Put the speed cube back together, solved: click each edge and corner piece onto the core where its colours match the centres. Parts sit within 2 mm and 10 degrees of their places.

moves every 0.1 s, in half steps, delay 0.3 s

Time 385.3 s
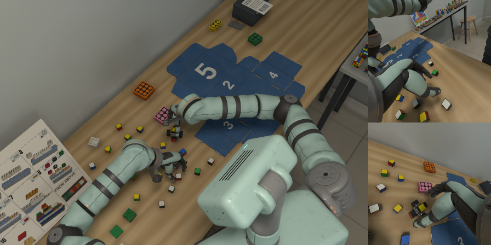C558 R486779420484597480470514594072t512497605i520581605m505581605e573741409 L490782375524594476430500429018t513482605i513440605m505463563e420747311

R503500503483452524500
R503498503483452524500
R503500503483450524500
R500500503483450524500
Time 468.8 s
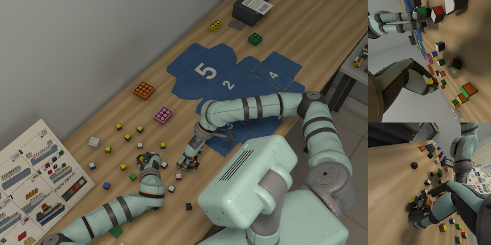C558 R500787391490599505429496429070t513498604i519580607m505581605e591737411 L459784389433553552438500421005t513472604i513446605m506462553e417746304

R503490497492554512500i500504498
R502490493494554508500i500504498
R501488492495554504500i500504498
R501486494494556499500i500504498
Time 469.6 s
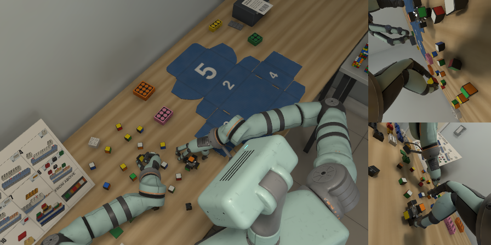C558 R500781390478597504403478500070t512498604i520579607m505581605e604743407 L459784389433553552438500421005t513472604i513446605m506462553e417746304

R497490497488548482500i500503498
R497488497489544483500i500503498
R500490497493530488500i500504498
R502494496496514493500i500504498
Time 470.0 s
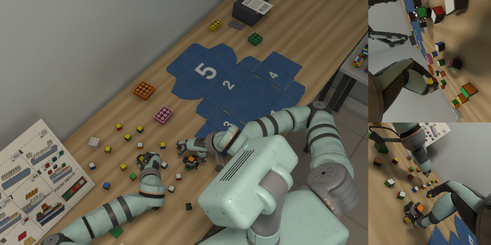C558 R500779390490599505409488541070t512498604i520580607m505581605e594746407 L459784389433553552438500421005t513472604i513446605m506462553e417746304

Ri500504498
hold
Ri501503498
Ri501503498
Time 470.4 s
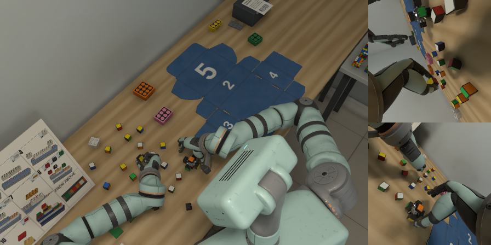C558 R500778390500600500421499561070t512498604i520580607m505581605e585744409 L459784389433553552438500421005t513472604i513446605m506462553e417746304

Ri501503498
Ri500504498
R502500499i500504498
R502510499500492500500i500504498
R501524502500484500500i500504498
R501534504500482500500
R501540504500484500500i500503498
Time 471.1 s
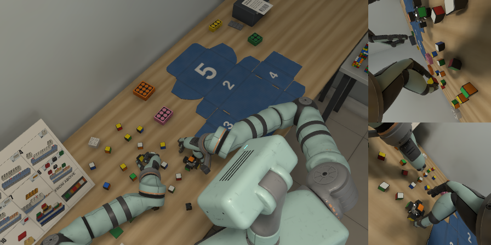C558 R500778390500600500421500561070t512498604i520580607m505581605e585744409 L459784389433553552438500421005t513472604i513446605m506462553e417746304

R500538500i501503498
R500530497t500504500i500505498m500496500 Lt502490497m500500499
R500520497500498500500t500510500i500500498m500491500
R502514499t500514500i500496498m500487500
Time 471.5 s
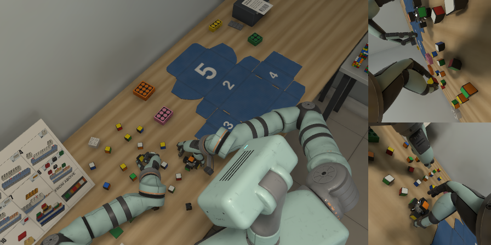C558 R500786391500600500414500551070t512498604i520580607m505581605e589748407 L459784389433553552438500421005t513472604i513446605m506462553e417746304

Rt500513500m500488500
R502500499t500501500i500492499m500496500
Ri500489500m500501500
Rt500511500i500496501m500495500
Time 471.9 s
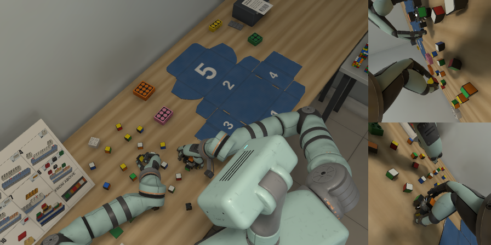C558 R500791391500600500413500549057t513506604i520578606m505573605e590752406 L459784389433553552438500421005t513472604i513446605m506462552e417746304

R503492497t502535493i499488500m500484497
R503484497t506553479i498478496m500475492
R502466499t507555474i498471494m499471490
R499450498t506554473i498470493m499469489
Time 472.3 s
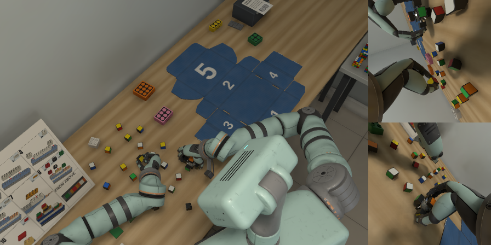C558 R500792391500600500413500549054t512506604i520571606m505572605e590752405 L459784389433553552438500421005t513472604i513446605m506462552e417746304

R499452498
R502462499i498469493
R502478499t506552474i498470494
Rt505549479i498473495m500473492
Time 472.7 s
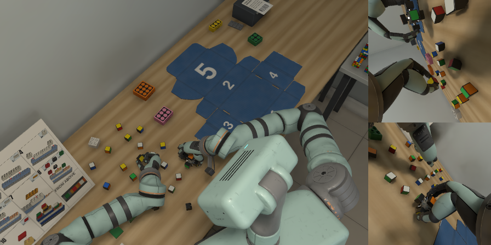C558 R500785391500600500413500549050t513510605i520572606m504572605e589748407 L459784389433553552438500421005t513472604i513446605m506462552e417746304

Rt504543484i499478496m500476493
Rt502536489i499482497m500480495
Rt501528493i500486499m500484497
Rt501525495i500488499m500486497 Le507526489
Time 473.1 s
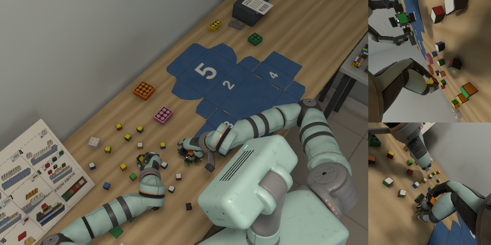C558 R500781391500600500413500549050t513510605i519572606m504572605e589745408 L459784389433553552438500421005t513472604i513446605m506462552e417746304

Rt501528494i499486499m500484497 Le512552477
Rt503540487i499480497m500478494 L503498497e520560474
Rt505551477i498473495m500472491 Le523558474
Rt506554474i498471494m499470490 Le516538482
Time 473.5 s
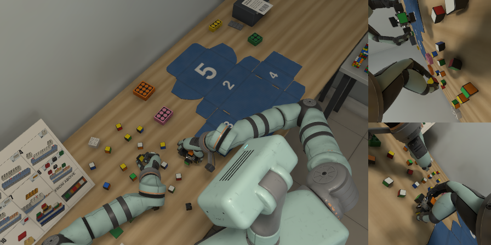C558 R500781391500600500413500549051t513509605i520573605m505572605e589745408 L459784389433553552438500421005t513472604i513446605m506462552e417748303

Rt507556471i497468492m499467488
hold
Rt506554473i498469493m500468489 L500498500
Rt505550478i499473495m499471491
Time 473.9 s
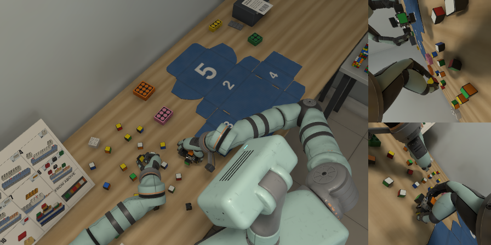C558 R500781391500600500413500549050t513510604i520572605m505572605e589745408 L459784389433554552438500421005t513472604i513446605m506462552e421759298

R500496503500502500500t504545483i499476496m498474493 L504496499
R492490522500508500500t504539488i498481498m497478495 L523496507499504498500
R484484549500514500500t504532492i497485498m498481496 L548498518497510497500
R473482581500522500500t503524496i498489499m499485497 L575502532497518497500
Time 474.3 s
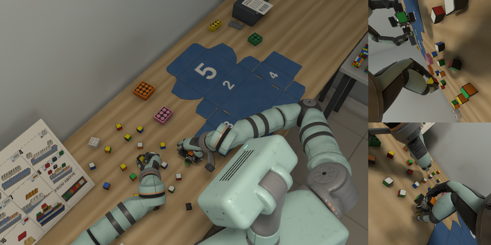C558 R500781391500600500413500549050t512509605i521571605m507572605e589745408 L459784389433553552438500421005t513472604i513446605m506462552e421760297

R465482606500530500500t503524496 L597508543496522495500
R461488614500534500500t503534491i499483498m499480495 L603512545495524494500
R462494611501532502500t505547482i498476496m499474492 L600518540495522494500e543504563
R470498589501526502500t507556473i498470493m499469489 L574528530500516497500t500490497
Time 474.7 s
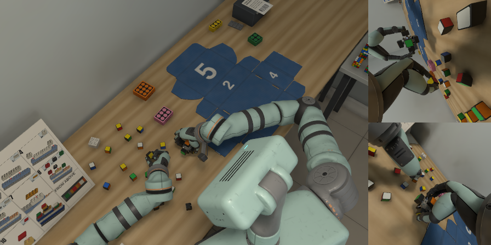C558 R496778402501600500419501558051t512509605i520572605m506572605e586743409 L469785394438555556433500426005t513472604i513446605m506462552e425762304

R479502563501520502500t507557471i498469493m499468488 L549534519503512500500t500493498i501508498
R488500530 L526532507t500497499i500503499
Rt507556472i497470493 L512528498501502502500t500501500i500499500
Rt506552476i497473494m499471490 L508520491t500501500i500499500
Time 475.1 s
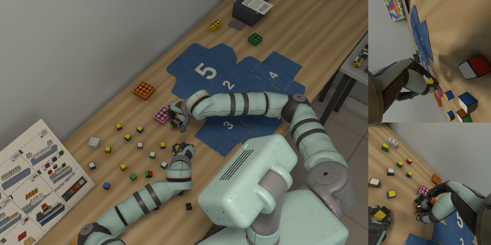C558 R488778425501600498434502575050t513509604i520571605m505571605e578740410 L489790403449558563422500437005t513472604i513446605m506462552e435764317

Rt505546482i497477496m500475493 L507510489t500502500i500498500
R502498499t503540488i498481498m500479495 L505502493t500502500i500498500
Rt502532492i499485498m500482496 L503492495t500507500i500494500m500500502
Rt501524496i500489500m500486498 L505474491t500507500i500495500m500501505
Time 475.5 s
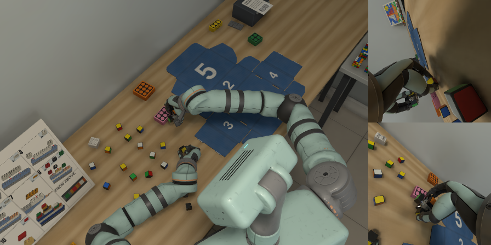C558 R486778429500600499438501578050t513509605i520571605m505571605e576740409 L494797404450557565421500439008t513474605i513444605m506462552e439768317

R500496497i500488499m500486497 L506458485496502498500i500498500m500502506
Rt502534491i499483498m500481495 L495456481483504498500m500501506
Rt504547482i498476496m499475492 L484464480469506497500m499500505e466442522
Rt506556472i498470493m499469489 L474472477458510496500
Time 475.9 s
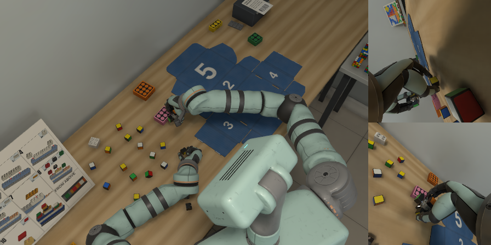C558 R487778430500600499438501578051t514508605i520572605m505571605e576741409 L495795403450557565421500439015t513479605i513440605m506463554e439768317

R501498494t506557471i498469493 L464476475449512495500m500499502
R501506476m500468488 L455478470448514493500
R500516456 L445480465450518489500
R501524438t505552476i497472494m499471490 L432484455459522482500m500500501
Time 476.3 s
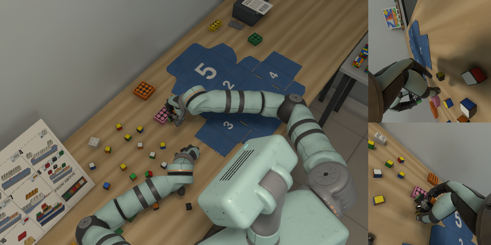C558 R486778430500600499438501578050t514509604i520571605m504571605e576740409 L492788398455571554417489445017t513481604i513440605m505464561e433757321

R500524430t504546482i497477496m498475493 L424486448474526475500
R498518447t503540487i497481497m498478494 L428492450490528469500
R499508470t502533492i499485498m500482496 L439498457503526469500
R501502486t502525495i499489499m500486497 L456500471506516479500
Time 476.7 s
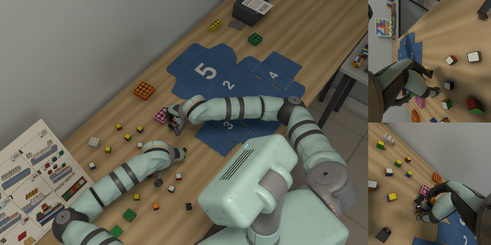C558 R487782421500600499438501578050t513509605i521571605m507571605e576743408 L480786389467589531409480463017t513482604i513440605m506463562e422741317

R502500493t501523497i500490500m500487498 L476500483504506489500
Rt502530494i499486499m500484497 L491500492
Rt503542487i498480497m499478494 L496498495
Rt506556473i498471493m499470489
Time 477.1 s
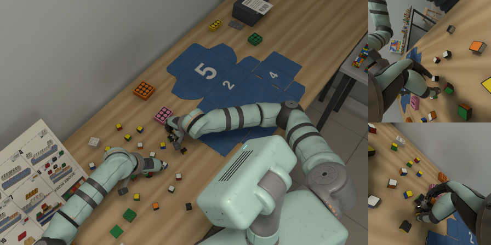C558 R486785413500600499438501578051t513508605i520571605m505571605e575746407 L468785380492594533402498480017t513482604i513440605m505464562e414741300

Rt507557471i498470493m499469489
Rt507557470m499468488
Ri497470492
Rt506554474i497472493m499470489
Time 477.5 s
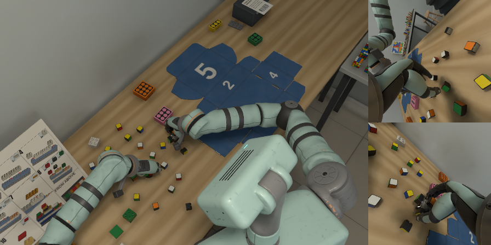C558 R486785413500600499438501578050t513508605i520571605m505571605e575746407 L466786379494594534402500481017t513482604i513440605m505464562e413742298

Rt505549479i497475495m500473491
R503496500t504542486i498479497m500477494
Rt503536490i498483498m499481495
Rt502528494i499487499m500485497
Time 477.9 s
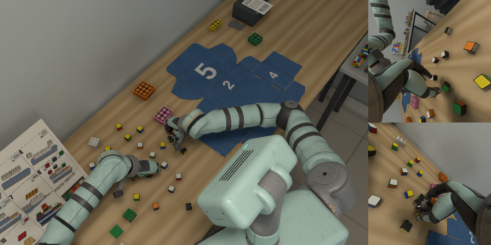C558 R486785413500600499438501578050t513509605i520571605m505571605e575746407 L466786379494594534402500481017t513482604i513440605m505464562e413742298

Rt501520497i500491499m500489498
hold
Rt502531494i499486499m500484497
Rt504546484i498478497m500476493
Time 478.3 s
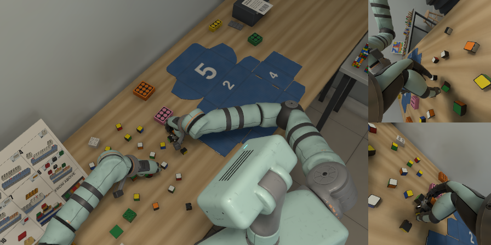C558 R486785413500600499438501578051t513508605i519571605m505571605e575746407 L466786379493594534402500481017t513482604i513440605m505464562e413742298

Rt504549481i498476496m499474492
hold
hold
hold
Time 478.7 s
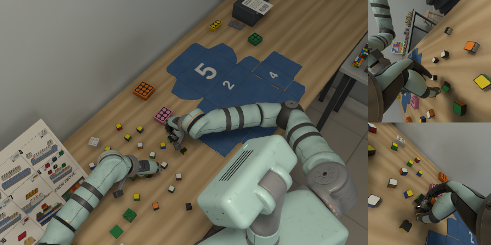C558 R486785413500600499438501578051t513508605i520571605m506571605e575746407 L466786379493594534402500481017t513482604i513440605m505464562e413742298

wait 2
Rt503544484i499478496m500476493
Rt503543486i499479497
Rt503541486m500477494
Rt503541487i499480497m500478494
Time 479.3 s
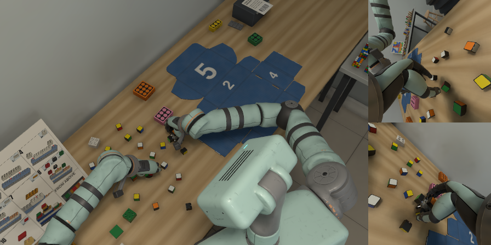C558 R486785413500600499438501578050t513509605i519571605m505571605e575746407 L466786379493594534402500481017t513482604i513440605m505464562e413742298

Rt502540487i499481497
R505502496t502539488
R508512491502498499500m499479494
R511520486503496500500
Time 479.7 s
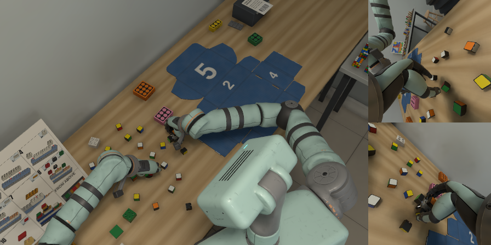C558 R486785413500600499438501578050t513509605i520571605m505571605e575746407 L466786379493594534402500481017t513482604i513440605m505464562e413742298

R518522480
R519516479
R516508482t503540487m500478494
R513502484503500500500
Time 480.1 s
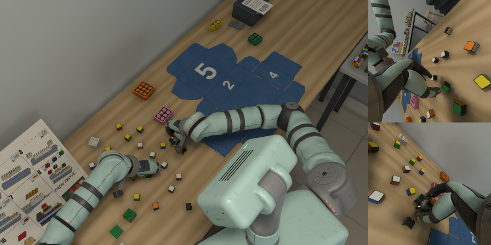C558 R488788412500600500436500577050t512508605i520571605m505571605e576748407 L466786379494594534402500481017t513482604i513440605m505464562e413742298

R510498487509500505500
R510496487519500513500t504542486i498480497m499477494
R513492484529500523500
R518492480538500531500
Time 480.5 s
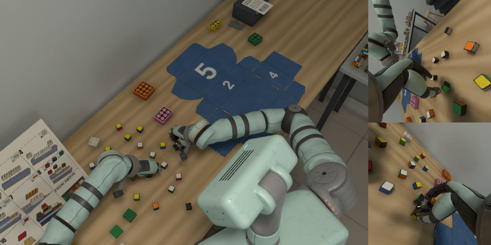C558 R491791408500600501436499577050t512508605i520571605m506571605e579751406 L466786379493594534402500481017t513482604i513440605m505464562e413742298

R518492478545500536500e539540478
R516494479542500533500e532536479
R513498481533500525500e522528482
R508498488521500516500
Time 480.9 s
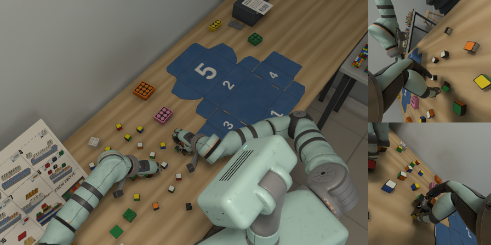C558 R493790406484596522439473574050t512509605i520571605m506571605e586757403 L466786379494594534402500481017t513482604i513440605m505464562e413742298

R503498495509500508500
hold
hold
R502498499
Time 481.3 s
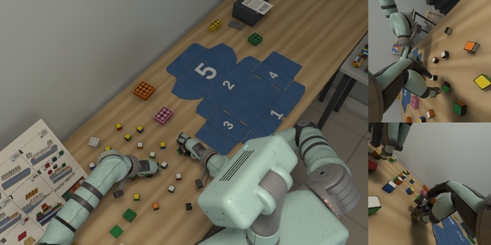C558 R495789403466583544447445564050t512509605i520571605m506571605e591763400 L466786379493594534402500481017t513482604i513440605m505464562e413742298

hold
R503502497
R505508496
R505512496t505542486
R503516495t506542486i498478497m499475493
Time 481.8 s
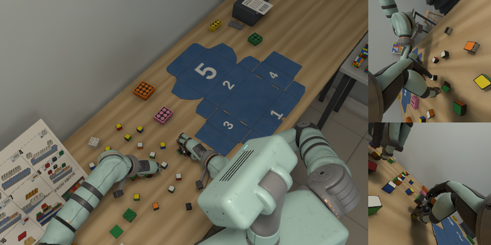C558 R495789403465582545447443563050t512509605i520571605m506571605e591763399 L466786379493594534402500481017t513482604i513440605m505464562e413742298

R503516495t506544483i498474496m498472491
Rt505545482
R502514499
hold
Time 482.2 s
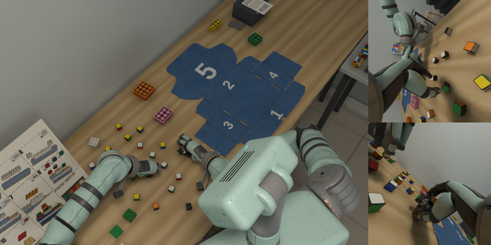C558 R496790402465582545448442563050t513512604i520574605m506574605e591764399 L466785379493594534402500481017t513482604i513440605m505464562e413742298

R502512499499500498500
hold
R503516500
R503518500
hold
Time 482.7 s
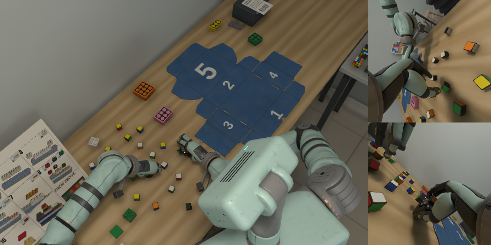C558 R496790402465582546448442563050t513513604i520575605m504575605e592764399 L466786379493594534402500481017t513482604i513440605m505464562e413742298

R500518500
hold
hold
R501520502
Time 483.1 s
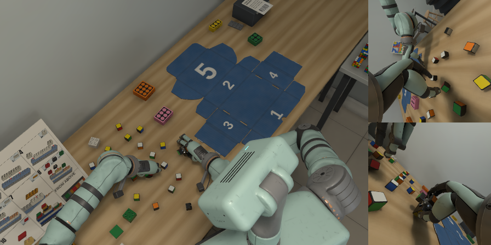C558 R496790402465582546448442563050t513513604i520576605m504575605e592764398 L466786379493594534402500481017t513482604i513440605m505464562e413742298

hold
R500520503
R500522503
hold
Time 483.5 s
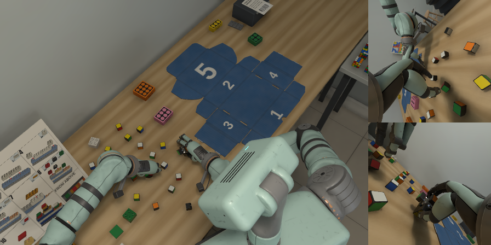C558 R496790402465582546448442563050t513514604i520576605m504576605e592764398 L466786379493594534402500481017t513482604i513440605m505464562e413742298

hold
R503514500
R503510500
R500504500
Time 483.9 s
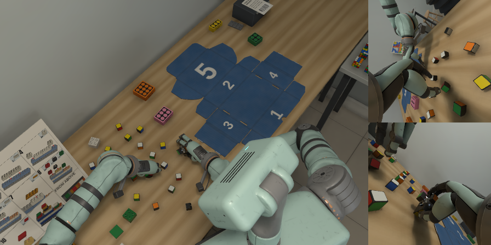C558 R495791402465582546448442563050t513515604i520577605m504577605e592764398 L466786379493594534402500481017t513482604i513440605m505464562e413742298

R498494501496500495500
R497476505487500490500e489480514
R495458509479498484500e485464523
R504444512475492479500t504545481i499473496m501472492e495444532
